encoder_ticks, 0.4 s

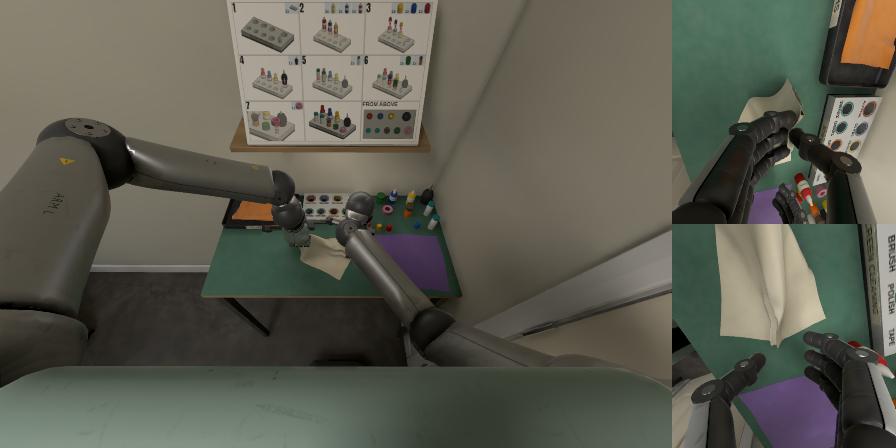R joints 21 -3 -36 81 57 -101 -5, 539 -54 76, 7 4 -100, 96 -27 5, 44, tips 0 -30 144, 23 30 147, 0 31 146, -23 31 146. L joints 90 23 -122 99 -53 -22 -17, 552 116 113, 30 -1 -95, 95 0 30, 0, tips 0 15 144, 23 4 144, 0 -2 147, -23 2 145. Torso joints 867. Base. Head 0 54. Camera 128 1 784, 58 0 -81, 0 -100 0
2291,2012,1641,2974,2694,898,1986,44,0,-30,144,23,30,147,0,31,146,-23,31,146,3070,2315,658,3172,1451,1803,1850,0,0,15,144,23,4,144,0,-2,147,-23,2,145,867,0,0,2048,2049,2666

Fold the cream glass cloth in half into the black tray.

2318,1979,1635,2883,2699,903,2033,46,0,-32,145,23,31,147,0,31,146,-23,31,146,3056,2317,654,3138,1460,1835,1821,0,0,9,141,23,4,145,0,3,144,-23,2,144,867,0,0,2048,2049,2666
